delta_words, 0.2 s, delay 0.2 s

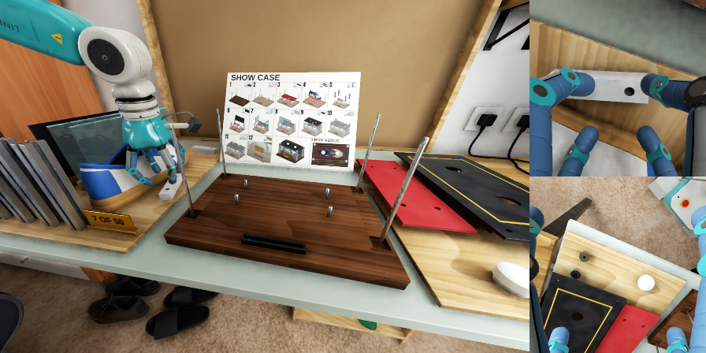R 426 -18 -4, 1 100 1, -86 0 50, 126, tips 0 -73 123, 72 0 123, 0 72 123, -72 0 123. L -223 181 347, -2 99 12, 79 9 -60, 50, tips 0 32 123, 31 0 123, 0 -31 123, -31 0 123. Base. Head 30 29. Camera 245, 0 48 88, 100 0 0

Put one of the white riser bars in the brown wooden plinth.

R right 0 L left 1 down 11 near 1 tipleft 1 close 1t500500501i500500500m500500500r500500500 B500500500
